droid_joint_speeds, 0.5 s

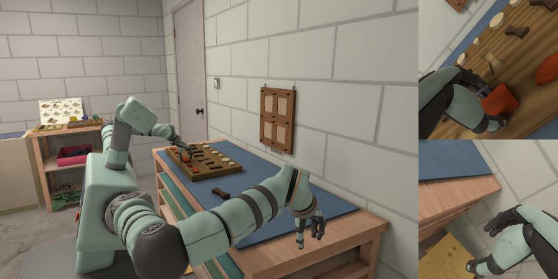R joints 114 116 -89 104 127 -71 17, 496 -458 149, 0 -4 -100, 97 26 -1, 50, tips 13 8 104, 17 70 106, 4 71 105. L joints 113 119 -104 110 104 -54 36, 491 490 61, 0 -1 -100, -100 -8 0, 33, tips 12 -15 104, 18 -60 105, 4 -61 105. Torso joints 139. Base. Camera 59 -887 568, 37 89 -27, 92 -40 -3

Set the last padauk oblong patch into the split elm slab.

[0.00, 0.00, 0.00, 0.00, 0.00, 0.00, 0.00, 0.38, 0.000, 0.000, 0.000, 0.000, 0.000, 0.000, 0.000, 0.000, 0.000, 0.01, 0.01, 0.03, 0.00, 0.03, -0.05, 0.00, 0.53, -0.002, 0.044, 0.009, 0.001, -0.032, 0.007, 0.000, -0.020, 0.004, 0.000, 0.000, 0.000, 0.000]
